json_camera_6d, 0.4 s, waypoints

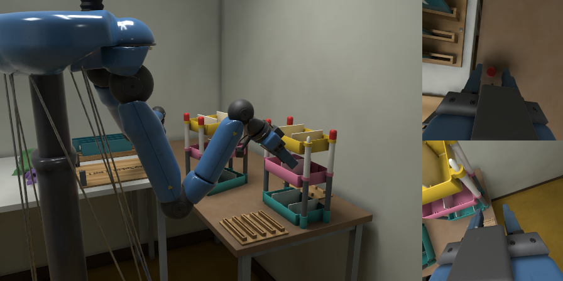R 236 62 1150, 68 64 37, 26 26 -93, 46. L -308 35 2076, -15 78 60, 92 -11 38, 46. Base. Camera 636, -1 -96 -27
{"right": {"position": [0.236, 0.062, 1.150], "rotation": [0.687, -0.727, -0.009, 0.260, 0.257, -0.931], "gripper": 0.046}, "left": {"position": [-0.308, 0.035, 2.076], "rotation": [-0.360, -0.612, 0.704, 0.920, -0.109, 0.376], "gripper": 0.046}, "base": [0.000, 0.000, 0.000]}

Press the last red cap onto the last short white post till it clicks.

{"right": {"position": [0.236, 0.062, 1.150], "rotation": [0.687, -0.727, -0.009, 0.260, 0.257, -0.931], "gripper": 0.046}, "left": {"position": [-0.309, 0.068, 2.084], "rotation": [-0.361, -0.612, 0.704, 0.920, -0.109, 0.377], "gripper": 0.046}, "base": [0.000, 0.000, 0.000]}
